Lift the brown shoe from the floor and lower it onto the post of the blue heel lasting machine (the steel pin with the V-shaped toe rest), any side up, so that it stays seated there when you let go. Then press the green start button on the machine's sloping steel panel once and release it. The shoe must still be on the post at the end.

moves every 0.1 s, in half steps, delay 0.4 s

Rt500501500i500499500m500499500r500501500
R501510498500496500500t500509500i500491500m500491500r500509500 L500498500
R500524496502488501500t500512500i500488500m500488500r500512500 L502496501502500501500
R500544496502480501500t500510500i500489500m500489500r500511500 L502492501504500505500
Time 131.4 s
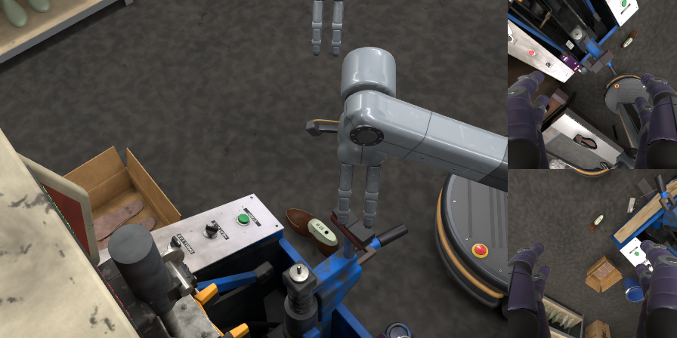C556 R520783537500600500486500401151t522413676i522587676m478587676r478413676e609738595 L525759413500600500514500599151t522588676i522412676m478412676r478588676e618741394

R501560491502472501500t500507499i500490499m500490499r500510499e494516515 L501488498504500505500
R502570489503466502500t500505500i500489500m500489500r500511500e492518514 L501486498506500506500e501510491
R501574487503464502500t500505500i500496500m500496500r500504500e490522513 L500486500506500506500e500516488
R500576488502464501500t500507500i500495500m500495500r500505500e487526514 L501488498506500506500e501514491
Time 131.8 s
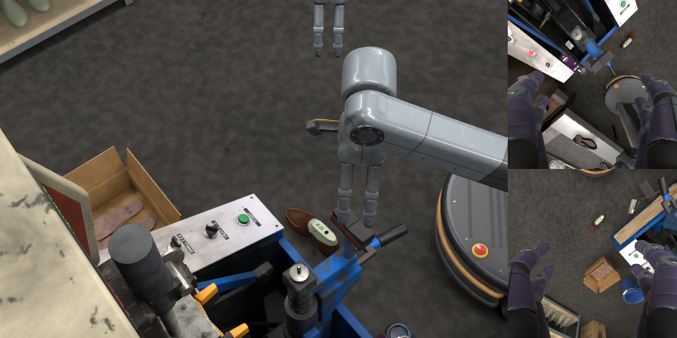C556 R520789536500600501494501400131t522425676i522575676m478575676r478425676e608739596 L525758414499600501514499599151t522588676i522412676m478412676r478588676e618741393

R500576488502464501500t500499500i500494500m500494500r500506500e488526512 L500488500505500507500e502510492
R502576489503466502500t500509501i500477500m500477500r500523500e488526509 L502488501505500507500e501512491
R502576489503466502500t500503500i500500499m500500499r500501500e487524506 L502486501506500506500e500510493
R501576487503464502500t500509500i500495500m500495500r500505500e485526505 L501486498506500506500e501508494
